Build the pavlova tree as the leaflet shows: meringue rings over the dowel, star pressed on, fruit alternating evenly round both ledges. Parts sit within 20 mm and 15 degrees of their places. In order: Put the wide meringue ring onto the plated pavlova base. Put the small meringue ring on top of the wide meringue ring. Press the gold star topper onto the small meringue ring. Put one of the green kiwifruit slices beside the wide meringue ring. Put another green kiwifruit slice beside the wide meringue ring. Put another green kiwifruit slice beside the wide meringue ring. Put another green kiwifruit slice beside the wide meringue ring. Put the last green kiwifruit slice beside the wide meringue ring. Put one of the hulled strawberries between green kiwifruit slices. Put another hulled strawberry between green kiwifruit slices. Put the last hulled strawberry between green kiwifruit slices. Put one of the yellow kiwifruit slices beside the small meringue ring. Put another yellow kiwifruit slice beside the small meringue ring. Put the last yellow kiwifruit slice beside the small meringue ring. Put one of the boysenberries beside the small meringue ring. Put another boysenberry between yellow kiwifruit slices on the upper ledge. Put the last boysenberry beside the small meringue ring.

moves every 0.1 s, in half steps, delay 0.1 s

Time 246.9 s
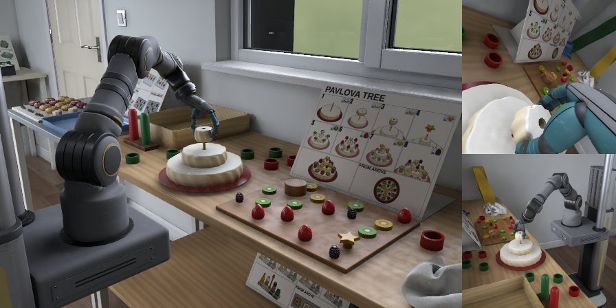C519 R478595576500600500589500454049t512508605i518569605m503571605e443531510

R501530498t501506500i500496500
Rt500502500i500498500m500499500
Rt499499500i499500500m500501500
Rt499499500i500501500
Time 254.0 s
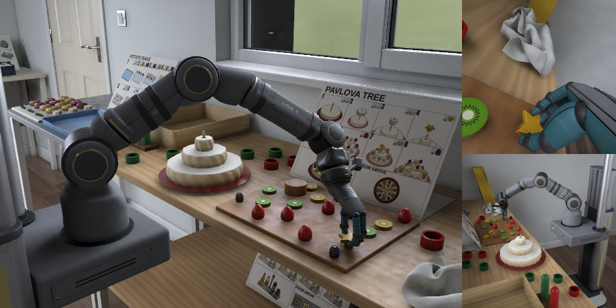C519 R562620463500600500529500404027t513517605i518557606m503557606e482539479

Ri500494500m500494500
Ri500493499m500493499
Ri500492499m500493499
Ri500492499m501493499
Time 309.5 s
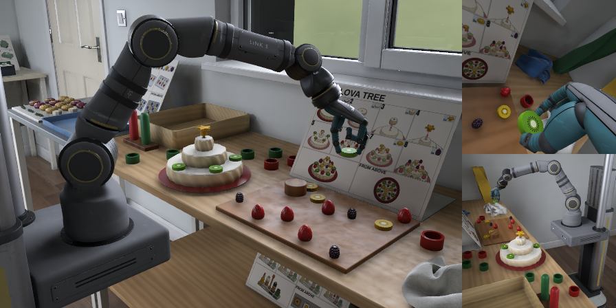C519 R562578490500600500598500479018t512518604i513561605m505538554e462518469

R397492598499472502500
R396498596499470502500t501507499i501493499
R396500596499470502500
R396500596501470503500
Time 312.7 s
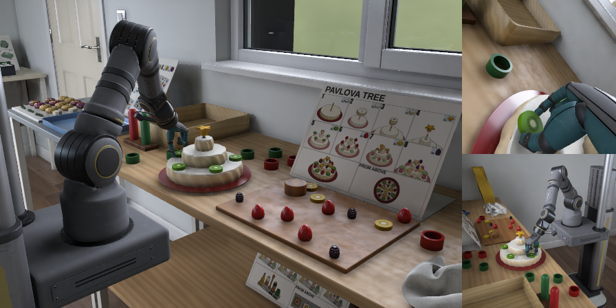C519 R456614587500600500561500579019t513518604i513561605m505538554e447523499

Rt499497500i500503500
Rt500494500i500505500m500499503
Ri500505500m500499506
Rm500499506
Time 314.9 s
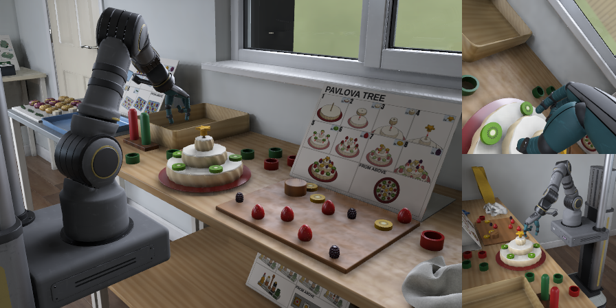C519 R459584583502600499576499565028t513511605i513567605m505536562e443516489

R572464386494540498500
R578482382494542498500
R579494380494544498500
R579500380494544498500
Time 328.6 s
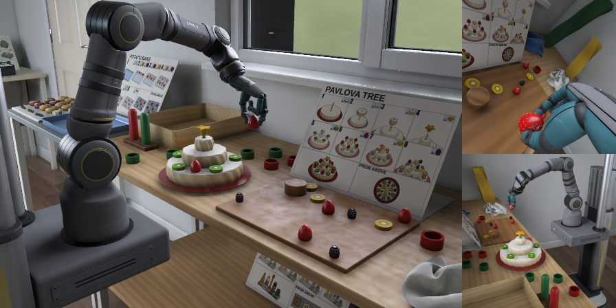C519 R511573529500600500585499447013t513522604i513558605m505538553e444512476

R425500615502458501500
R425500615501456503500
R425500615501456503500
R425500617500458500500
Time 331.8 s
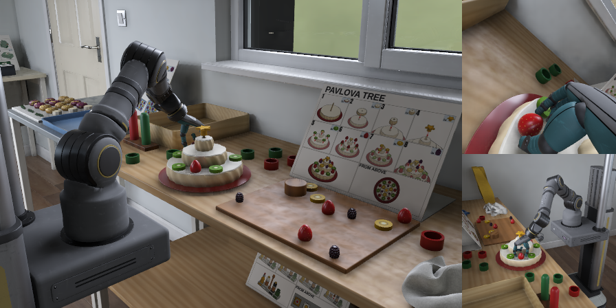C519 R467612597500600500592500539023t512515604i513564605m505537561e449535511

R501444498500502500500e503484486
R503408499502510501500e495478483
R503386497502518501500t500497500i500503500e488478487
R507376492502528501500e485482488
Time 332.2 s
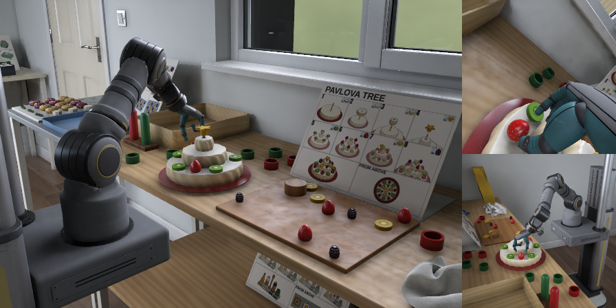C519 R467602597500600500593500536023t512514604i513564605m505537562e449533509

R516376480502534501500
R539400457504538501500
R561430433504540501500
R581464415504542500500
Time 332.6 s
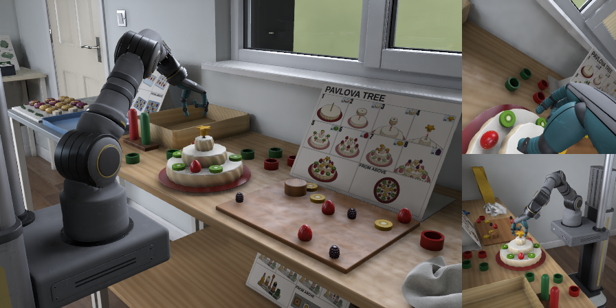C519 R471582592499600503599500516027t512512604i513567605m505537562e447530507

R587490409504544500500
R587508409503544499500
R585518410503544499500
R581522413503544499500
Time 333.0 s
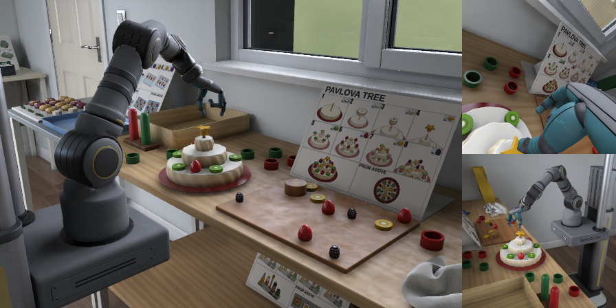C519 R486580577501600505600500491027t512512604i513567605m505537562e449523498

R581524415504546500500
R578524416504546500500
R578524416503546499500e521496478
R577524418503544499500e524500481
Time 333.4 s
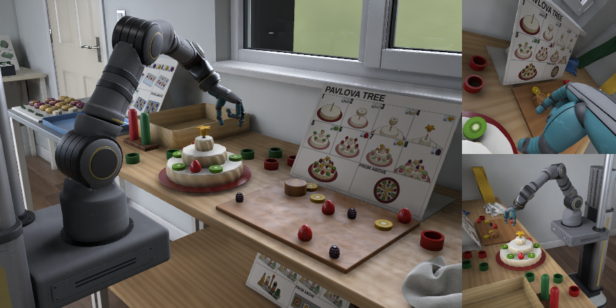C519 R499585563503600508594500465027t512512604i513567605m505537562e451521493

R577524418503544499500
R577524418503544497500
R577522418503544497500
R578524416503544497500
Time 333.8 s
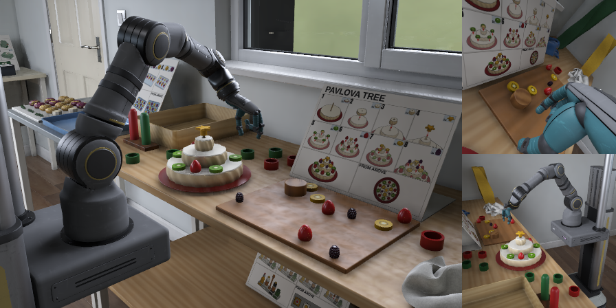C519 R512589549506599509581500442027t512512604i513567605m505537562e455521490

R578524416503546497500
R581524413501546496500
R583526414501544496500
R585528410501544496500
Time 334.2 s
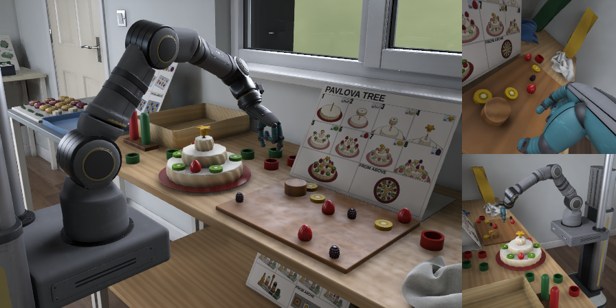C519 R526593534510599508562500422027t512512604i513567605m505537562e459522488

R587530409501542496500
R588534407501542496500e551534489
R585540408502540494500
R577550418501534496500
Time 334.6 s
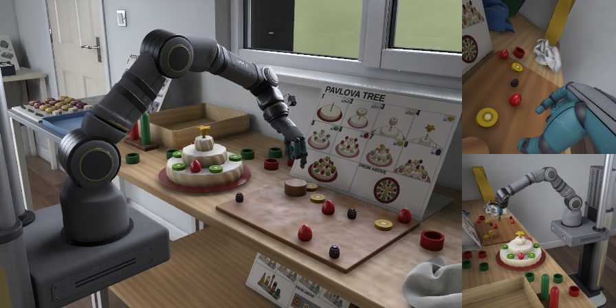C519 R541598519514599506541500409027t512512604i513567605m505537562e466527488

R564556430501528496500
R546558451501522498500
R528554470501516498500
R514536486501510498500
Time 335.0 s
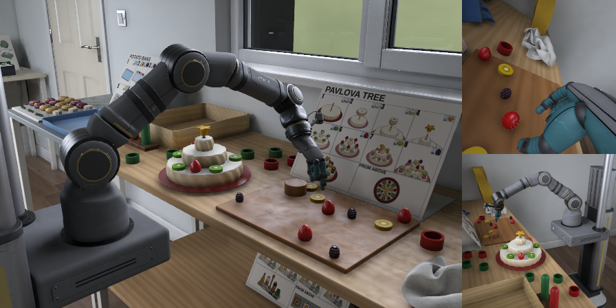C519 R552608508516599504525500403027t512512604i513567605m505537562e475534487

hold
R501504498
hold
hold
R512510496
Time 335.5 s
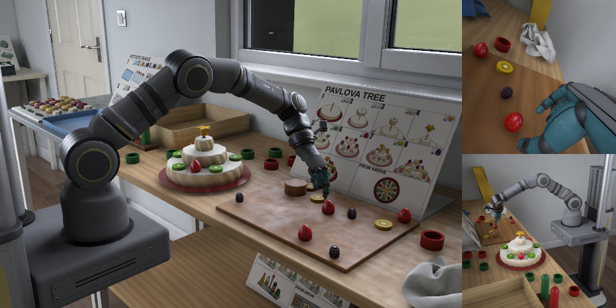C519 R553611506517599504522500402027t512512604i513567605m505537562e477537487

R524520492
R531534490
R526542493
R517542495
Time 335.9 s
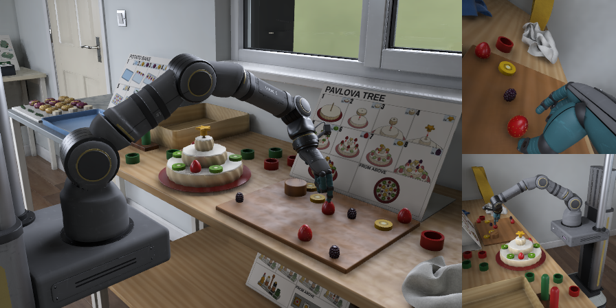C519 R556614505517599504522500402027t512512604i513567605m505537562e479540488

R507536498
R503524499
R500512500
hold
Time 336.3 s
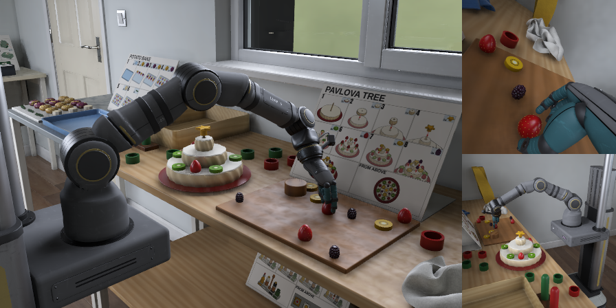C519 R558621505517599504522500402027t512512604i513567605m505537562e481544489

Rt501504500i500497500
Rt501509500i500492500
Rt500512500i500488500
Rt500502500i500498500
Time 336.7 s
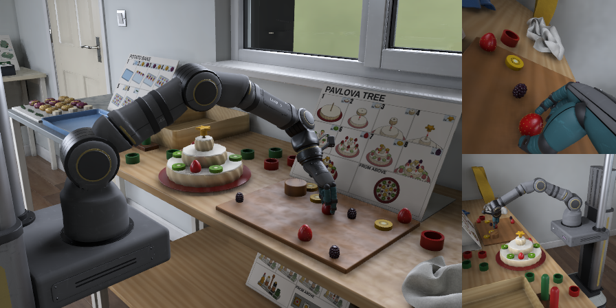C519 R558621505517598504522500402020t513517604i513562605m505537562e481545489

Rt501505499i501495499m500500499
Rt501507498i501493498m500500497
Rt501508498i501492498
Rt500507499m500500497
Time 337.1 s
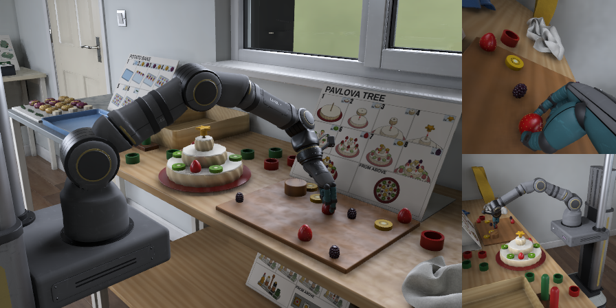C519 R558621505517598504522500402014t513521604i513558605m505537560e481545489

Rm500500497
hold
Rm500500497
hold
hold
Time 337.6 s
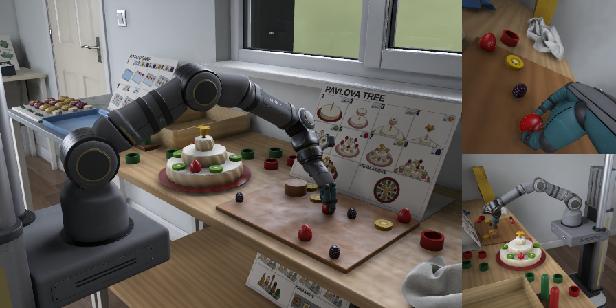C519 R558621505517598504522500402013t513522604i513558605m505537556e481545489

R499476502500498500500i501493499m500500498
R493452508500496500500
R475432533500490500500
R454430562500484500500t501508499m500501499e464454504
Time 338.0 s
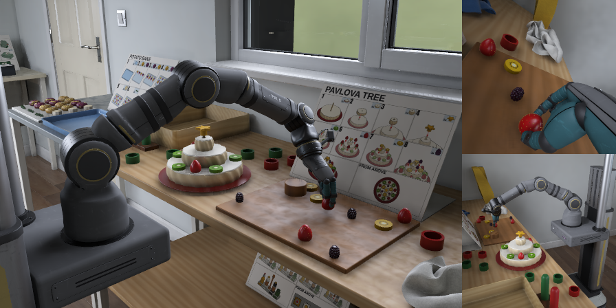C519 R557617506517598504523500403013t513521604i513557605m505537554e480543489

R436440587500476500500e460456511
R425454598500474500500
R420470607500470500500
R419478611500468500500
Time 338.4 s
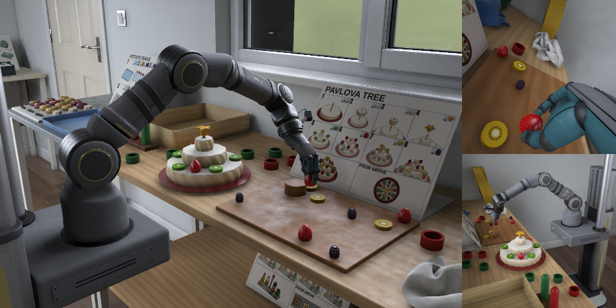C519 R546607520516598507536500407013t513522605i513558605m505538553e473535490

R419484611500466500500
R419486611499466502500
R417486610499466502500
R417486610500464500500e474500531
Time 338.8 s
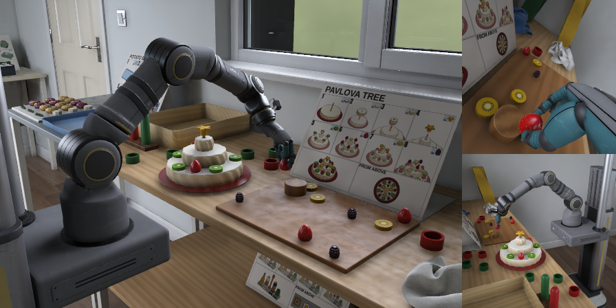C519 R532604540515598509554500416013t513522605i513558605m505538553e466532495

R418486612500464500500
R419486611500464500500
R419486611500466500500
R417486610502466501500
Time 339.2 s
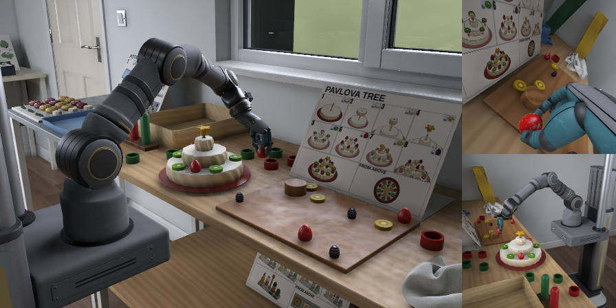C519 R518602559512599512571499429013t513522605i513558605m505538553e462533501

R419490611502468501500
R419496611502470501500
R422508606500472500500
R429520595500476500500
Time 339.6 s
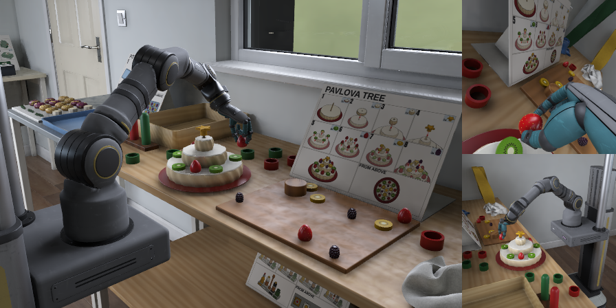C519 R504600578510599514583500444013t513522605i513558605m505538553e456537509

R446536572500480500500
R465550549502486501500
R483552523
R494544511502496501500t501506499i500494499
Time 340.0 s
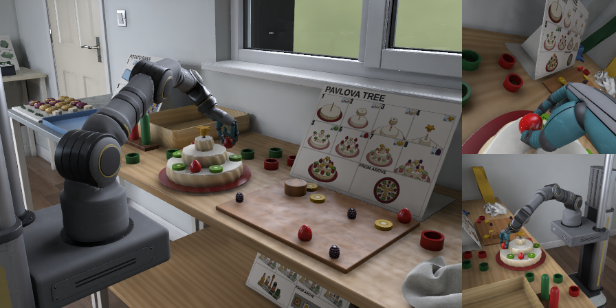C519 R494607590508599515588500453013t513522605i513558605m505538553e452546517

R499528502t500502500i500498500
Rt500499500i500501500
Rt500499500
Rt500498500i500502500
